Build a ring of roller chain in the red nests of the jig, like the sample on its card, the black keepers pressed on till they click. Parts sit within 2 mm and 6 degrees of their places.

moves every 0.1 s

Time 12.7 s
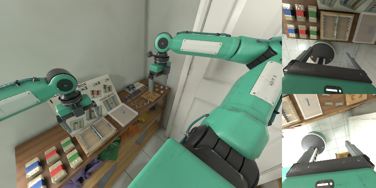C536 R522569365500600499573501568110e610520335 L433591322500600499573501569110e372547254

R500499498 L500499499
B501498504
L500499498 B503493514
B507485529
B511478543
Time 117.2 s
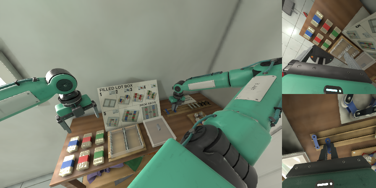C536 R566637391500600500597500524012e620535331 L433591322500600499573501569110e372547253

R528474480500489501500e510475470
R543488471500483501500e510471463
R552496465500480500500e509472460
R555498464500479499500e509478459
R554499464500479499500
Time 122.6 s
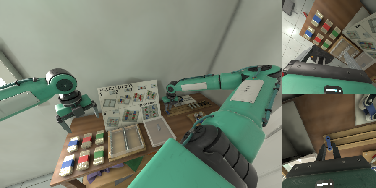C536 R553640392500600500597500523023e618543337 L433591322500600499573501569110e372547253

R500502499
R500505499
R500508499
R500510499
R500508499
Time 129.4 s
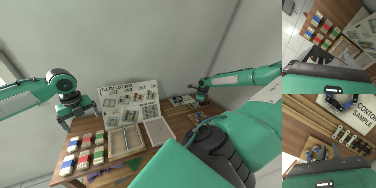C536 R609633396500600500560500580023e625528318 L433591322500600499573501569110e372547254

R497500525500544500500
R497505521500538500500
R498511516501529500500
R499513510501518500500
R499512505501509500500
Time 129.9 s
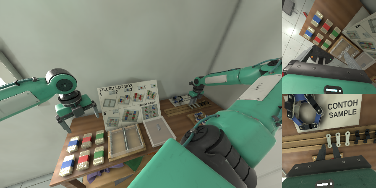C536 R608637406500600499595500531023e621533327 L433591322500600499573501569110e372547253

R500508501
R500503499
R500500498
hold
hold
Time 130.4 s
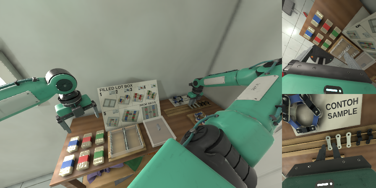C536 R608640407500600500596500529023e621534328 L433591322500600499573501569110e372547253

hold
R500501499
R500505499
R499509499
R499510499
R500508499
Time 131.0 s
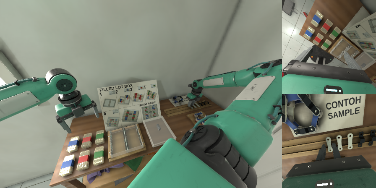C536 R607643407500600500596500529023e621536330 L433591322500600499573501569110e372547253

R501505499
hold
hold
R499498499500501500477
hold
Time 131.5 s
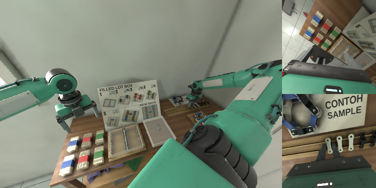C536 R608645407500600500596500528013e621536330 L433591322500600499573501569110e372547253

hold
hold
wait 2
R500490499
R501479497500499500500
R505469488500494500500
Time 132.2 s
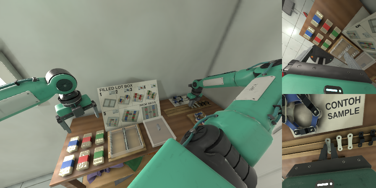C536 R608641407500600500596500529012e621535329 L433591322500600499573501569110e372547253

R510467476500489500500
R518477459500480500500
R524490446500473500500
R524498446500473501500
R520500454500477501500
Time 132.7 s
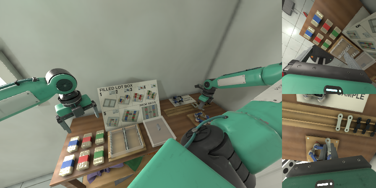C536 R617632387500600501579500561012e626522310 L433591322500600499573501569110e372547254

R513503469499485500500
R506504483499492500500
R502503494
hold
hold
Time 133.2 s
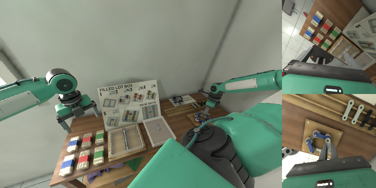C536 R620634378499600500569501572012e627521304 L433591322500600499573501569110e372547254

R500499498
hold
hold
R500501499500500499500
R500504499
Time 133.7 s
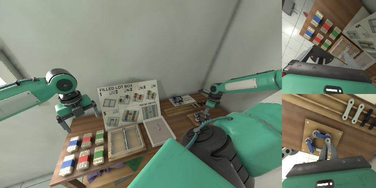C536 R620634378500600500569500572012e627521304 L433591322500600499573501569110e372547254

R500506499
R500505499
R500504499
R500503499
R500503499
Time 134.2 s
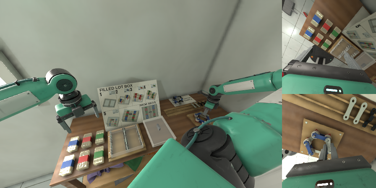C536 R621637378500600499569500572012e627522306 L433591322500600499573501569110e372547254

R500503499
hold
hold
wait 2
R500500498500500500511
hold
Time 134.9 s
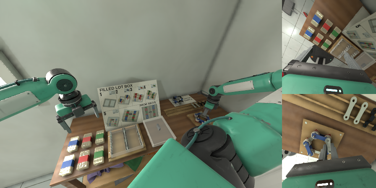C536 R621638378500600500569500572022e627523306 L433591322500600499573501569110e372547254

hold
hold
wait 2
R500492499
R500485500
R499483503500501500500
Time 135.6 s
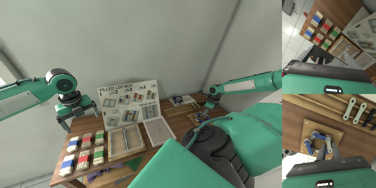C536 R620636378500600500569500572023e627522305 L433591322500600499573501569110e372547254

R499486508500504500500
R497492524500512500500
R495497541500520500500
R493501552501524500500
R493503553501525500500
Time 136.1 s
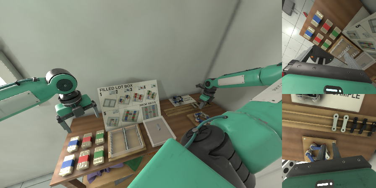C536 R619633394500600499585500552023e625526316 L433591322500600499573501569110e372547254

R494506544501522500500
R495511533501517500500
R497512519501510500500
R499511509
R500506502
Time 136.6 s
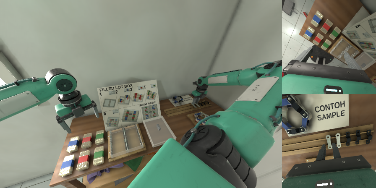C536 R617638409500600500596500529023e622536328 L433591322500600499573501569110e372547253

R500503499
hold
R500499499500501500500
hold
hold
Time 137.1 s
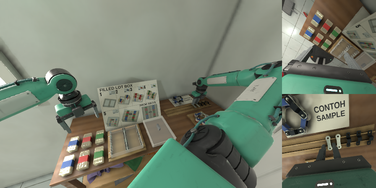C536 R617639410500600500596500528023e622536329 L433591322500600499573501569110e372547253

R500502499
R500505500
R500508500
R500509499
R500508499
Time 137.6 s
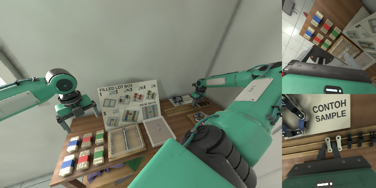C536 R617643410500600500596500528023e621538330 L433591322500600499573501569110e372547253

R500505499
R500502499
hold
hold
R500499499500500500477
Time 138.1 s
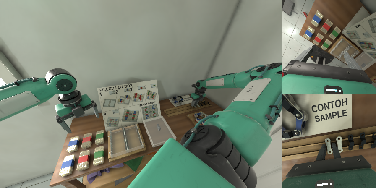C536 R617645410500600500596500528023e621539331 L433591322500600499573501569110e372547253

hold
hold
hold
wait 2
R500491498
R499481497501501500500
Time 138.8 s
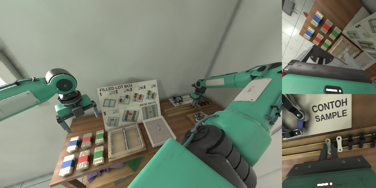C536 R617643410500600500596500528012e621539330 L433591322500600499573501569110e372547253

R498470493501503500500
R495466485500506500500
R491475468500512500500
R485489451500518500500
R481497440500523500500
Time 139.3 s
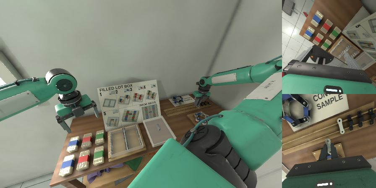C536 R612632395501600501600499507012e623525319 L433591322500600499573501569110e372547253

R481498439499524501500
R483499447499521501500
R487501458499516501500
R492503474500510500500
R496504487500505500500
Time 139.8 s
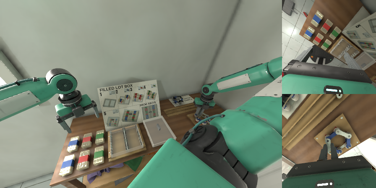C536 R605633374501600500598499478012e620511309 L433591322500600499573501569110e372547254

R499503494
hold
hold
R500499499
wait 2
R500501500499500500500
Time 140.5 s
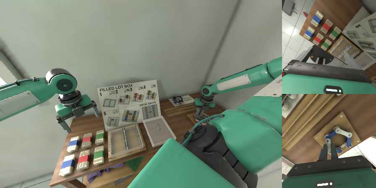C536 R605634373500600500597500478012e620511310 L433591322500600499573501569110e372547254

R500504500
R500506500
R500505499
R500504499
R500503498
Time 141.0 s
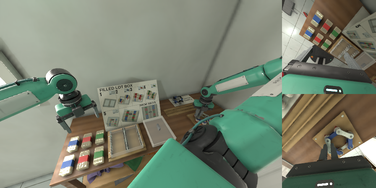C536 R605637373500600499597499477012e620513312 L433591322500600499573501569110e372547254

R500503499
R500503499
hold
hold
R500499499500500500511
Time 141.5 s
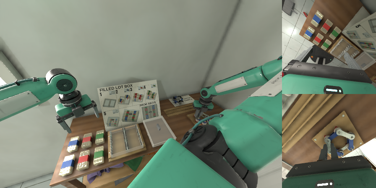C536 R605638373500600499597499477012e620514313 L433591322500600499573501569110e372547254

hold
hold
hold
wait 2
R500491499
R501484500
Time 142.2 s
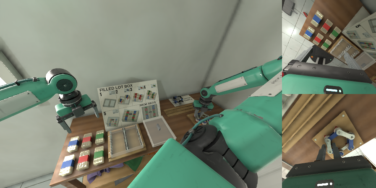C536 R605637373500600499597499477023e620513312 L433591322500600499573501569110e372547254

R504483505500498500500
R508488514500494500500
R518494533500487500500
R527498550501481500500
R531500559501477500500
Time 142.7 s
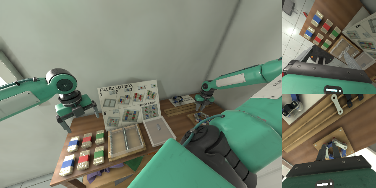C536 R612632387500600499600500494023e623519314 L433591322500600499573501569110e372547254

R531500559501477500500
R528504551501480500500
R522509541501484500500
R514513526501489499500
R508514514501494499500
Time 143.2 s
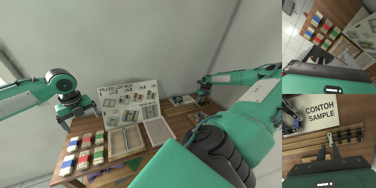C536 R624636411499600499596501527023e623538327 L433591322500600499573501569110e372547253

R503509504
R501504500
hold
hold
hold
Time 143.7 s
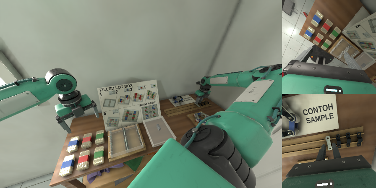C536 R625639412500600500596500528023e622540329 L433591322500600499573501569110e372547253

R500502499
R500505499
R500509499
R500510499
R500508499
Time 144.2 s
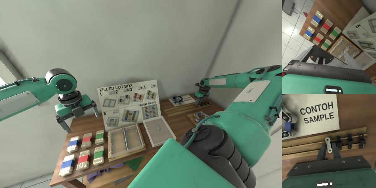C536 R626644412500600500596500528023e622541331 L433591322500600499573501569110e372547253

R500505499
hold
R499500498
R500499498500500500477
hold
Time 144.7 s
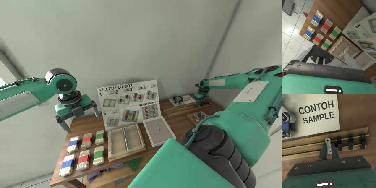C536 R626645412500600500596500528012e622542331 L433591322500600499573501569110e372547253

hold
hold
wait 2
R499490499
R499481498500499500500
R499471494500496500500
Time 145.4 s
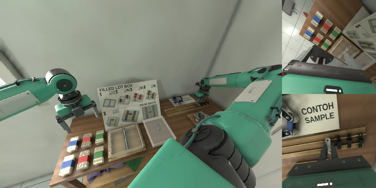C536 R625640412500600500596500529012e622541330 L433591322500600499573501569110e372547253

R499466488500491500500
R497474474500479500500
R494488461500466500500
R492497452500458500500
R491499449500455500500e508480466
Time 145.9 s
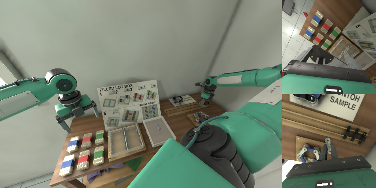C536 R623632395501600500568499574012e626530316 L433591322500600499573501569110e372547253

R491499447499454500500e508483464
R491498447499454500500e508488463
R492498448499455501500e508491462
R492499451499457501500
R493500459500464500500
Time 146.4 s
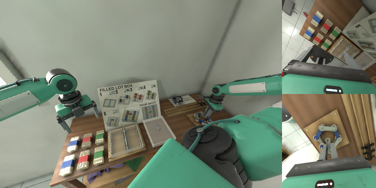C536 R618632369500600500494500600012e630523296 L433591322500600499573501569110e372547254

R494501468500472500500
R497502480500482500500
R499503489500491500500
R500503495
R500501498
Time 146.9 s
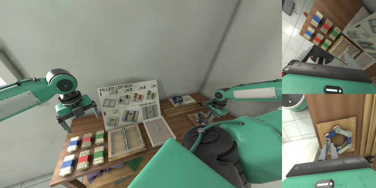C536 R617634362500600500471500596012e631522289 L433591322500600499573501569110e372547254

hold
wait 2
R500502499
R500505499
R500506499
R501505499
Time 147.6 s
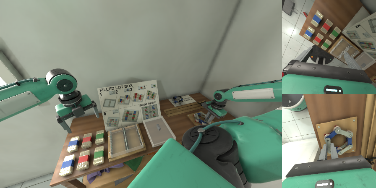C536 R617636362500600500472500596012e631523290 L433591322500600499573501569110e372547254

R500505499
R500504499
R500503499
R500502499
R500501499
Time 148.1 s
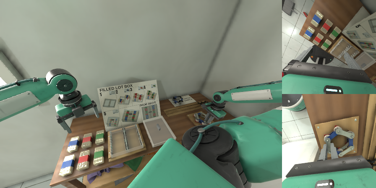C536 R617638362500600500472500596012e631523291 L433591322500600499573501569110e372547254

hold
hold
R500500499500500500511
hold
hold
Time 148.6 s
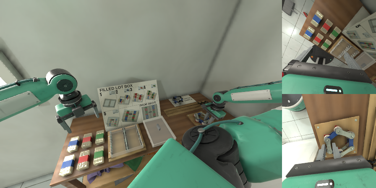C536 R617639362500600500472500596023e631524291 L433591322500600499573501569110e372547254

hold
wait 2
R500491498
R500484499
R501483503500504500500
R504487509500509500500
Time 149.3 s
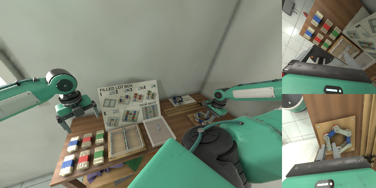C536 R617633364500600500475500597023e631522290 L433591322500600499573501569110e372547254

R509493524500521500500
R513497539500533500500
R515499549500541500500
R517499552500545500500
R517499553501546500500
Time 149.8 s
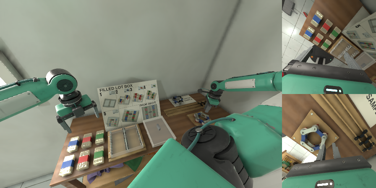C536 R625632386500600499540501592023e629526305 L433591322500600499573501569110e372547254

R517499553501546499500
R517499552500545499500
R517500550501543500500
R514505542501537500500
R511509532501529499500
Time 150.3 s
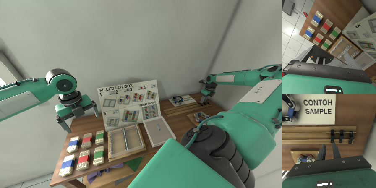C536 R633634411499600499592501540023e624537325 L433591322500600499573501569110e372547253

R507512519501518499500
R504511509501508499500
R501507503501503500500
R500503500
hold
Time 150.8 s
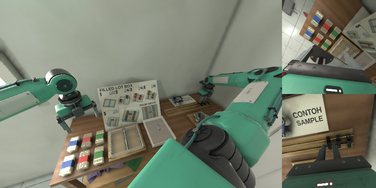C536 R634639415500600500596500528023e622543331 L433591322500600499573501569110e372547253

hold
hold
R500502499
R500505499
R499509499
R500510499
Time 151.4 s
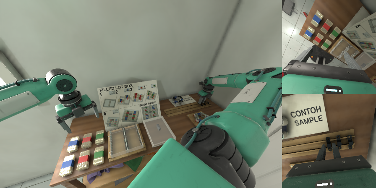C536 R634642415500600500596500528023e621544332 L433591322500600499573501569110e372547253

R500508499
R500505498
R500502498
hold
hold
R499498499500500500477
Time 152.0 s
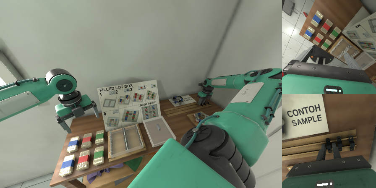C536 R634645415500600500596500528023e621545333 L433591322500600499573501569110e372547253

hold
R500499499
hold
hold
hold
R500491499
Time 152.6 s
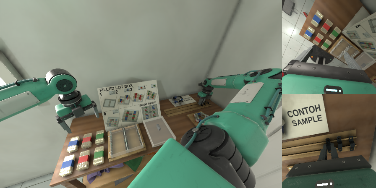C536 R634645415500600500596500528013e621545333 L433591322500600499573501569110e372547253

R499481497
R498470492500498500500
R495466484500494500500
R489475467500487500500
R482488451500481500500
